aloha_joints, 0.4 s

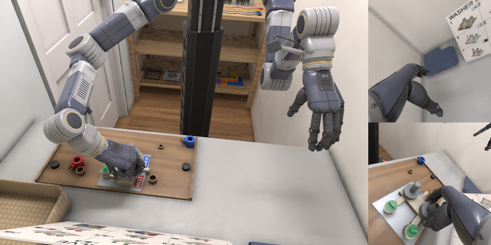R joints 58 64 -78 52 98 -89 -100, 492 -357 50, 0 -1 -100, 0 100 -1, 39, tips 14 19 124, 24 73 126, 6 73 125, -9 40 61, -21 40 55. L joints -14 51 -2 89 -7 -103 11, 582 80 256, 1 -1 -100, -100 2 -1, 96, tips 15 12 123, 21 -106 124, 4 -106 125, -13 -107 122, -28 -104 102. Torso joints 604. Base. Camera 965 -286 657, -73 15 -67, 17 99 4
[-0.247, 0.890, -0.038, 1.558, -0.119, -1.798, 0.198, 1.00, 0.015, 0.012, 0.123, 0.021, -0.106, 0.124, 0.004, -0.106, 0.125, -0.013, -0.107, 0.122, -0.028, -0.104, 0.102, 1.013, 1.114, -1.357, 0.905, 1.717, -1.545, -1.750, 0.40, 0.014, 0.019, 0.124, 0.024, 0.073, 0.126, 0.006, 0.073, 0.125, -0.009, 0.040, 0.061, -0.021, 0.040, 0.055, 0.604, 0.000, 0.000, 0.000]

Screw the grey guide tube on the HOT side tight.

[-0.247, 0.893, -0.038, 1.558, -0.119, -1.799, 0.197, 1.00, 0.015, 0.012, 0.123, 0.021, -0.106, 0.124, 0.004, -0.106, 0.125, -0.013, -0.107, 0.122, -0.028, -0.104, 0.102, 1.352, 0.973, -1.450, 1.378, 1.427, -1.097, -0.853, 0.25, 0.017, 0.033, 0.122, 0.023, 0.064, 0.124, 0.006, 0.066, 0.123, -0.009, 0.041, 0.058, -0.021, 0.041, 0.052, 0.603, 0.000, 0.000, 0.000]
